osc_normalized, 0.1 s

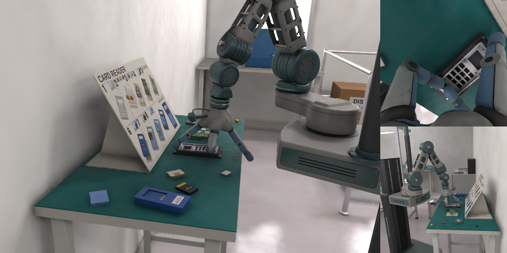R 372 145 4, 8 3 -100, 38 -92 0, 6, tips 0 -12 128, 121 0 141, 0 13 128, -121 0 141. Base. Camera -95 1029 429, 50 -81 -32, -84 -54 3

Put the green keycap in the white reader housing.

[0.000, 0.000, 0.000, 0.000, 0.000, 0.000, 0.90, 0.000, -0.010, 0.003, 0.000, 0.000, 0.000, 0.000, 0.012, 0.003, 0.000, 0.000, 0.000, 0.000, 0.000, 0.000]
